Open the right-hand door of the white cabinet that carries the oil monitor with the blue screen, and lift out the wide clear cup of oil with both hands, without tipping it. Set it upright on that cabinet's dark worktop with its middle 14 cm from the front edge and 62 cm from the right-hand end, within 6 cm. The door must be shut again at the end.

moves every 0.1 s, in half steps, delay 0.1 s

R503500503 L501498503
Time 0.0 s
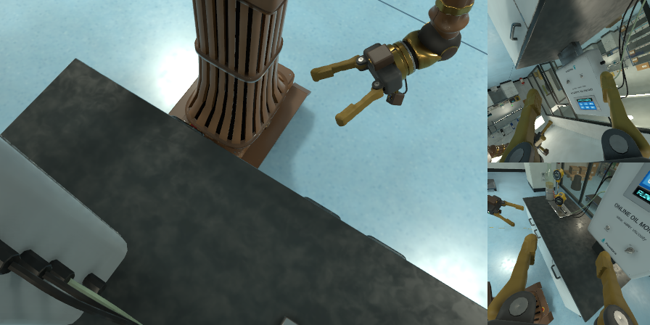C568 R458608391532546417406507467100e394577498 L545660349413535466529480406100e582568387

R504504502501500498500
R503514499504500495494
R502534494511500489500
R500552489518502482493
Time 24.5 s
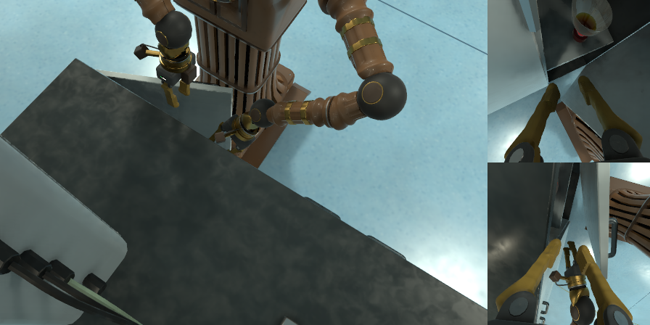C568 R471715380494599489555512582028e435620439 L490765366442581488435464567034e580668360

L407548484494476504500
L408546482494476504500
L409542480491472505500e400570513
L410538476491470505500e404568519
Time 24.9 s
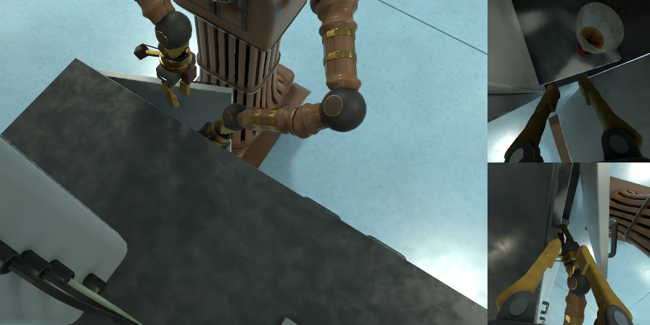C568 R471715380494599489555512582028e435620439 L473773362443579477427465559034e563680359

L415530474491464505500
L419522471491462507500
L426514474489462506500
L438510477490466504500
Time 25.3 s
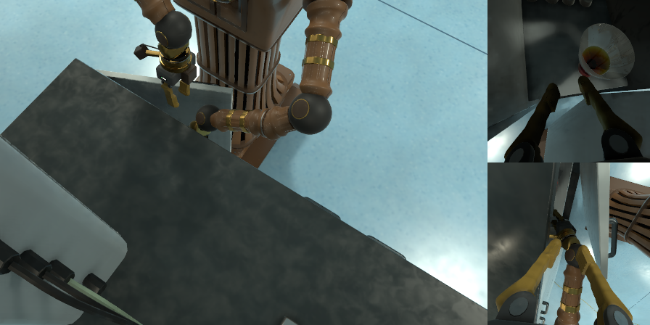C568 R471715380495599489555512582028e435620439 L458779357447576462417465544034e548691362

L455506484492474503500
L470502488495482502500
L485500494
L494498500499496502500
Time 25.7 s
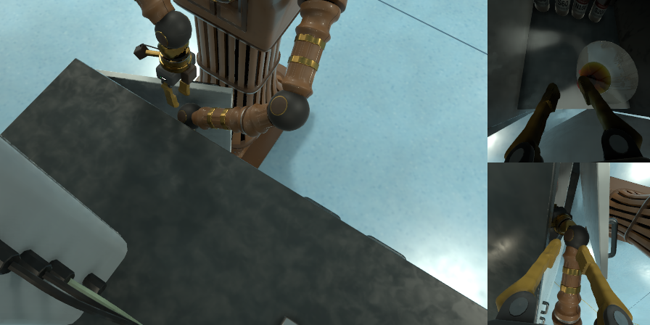C568 R471715380494599489555512582028e435620439 L450781354453573451412465532034e537696366

hold
hold
hold
hold
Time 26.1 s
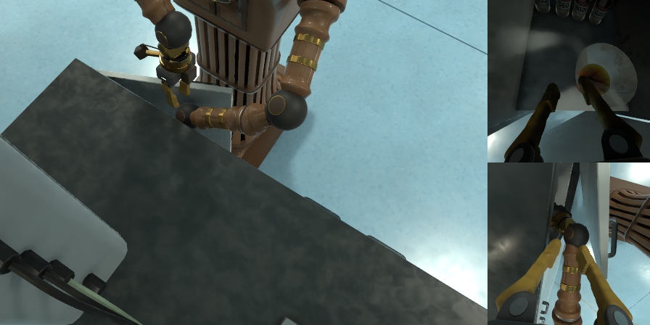C568 R471715380495599489555512582028e435620439 L449780354453573451412464531034e536696367

hold
L502498501
hold
hold
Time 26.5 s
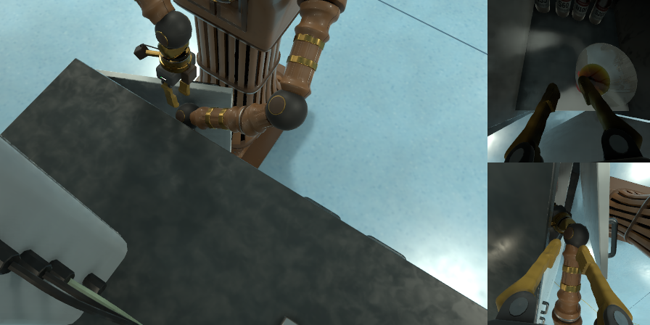C568 R471715380495599489555512582028e435620439 L449780354453573451412464531034e536696367

L494498500498498499500
L486500498499496497500
L476504497500494496500
L472510495501494492500
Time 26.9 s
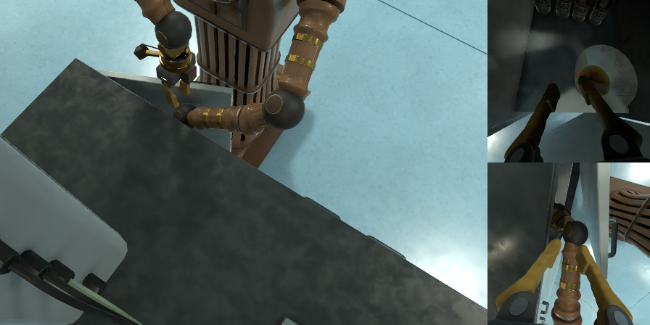C568 R471715380495599489555512582028e435620439 L447781353454573450411465530034e535696367

L472518495502494490500
L476526495505494489500
L482530497505496489500
L490530498505498489500
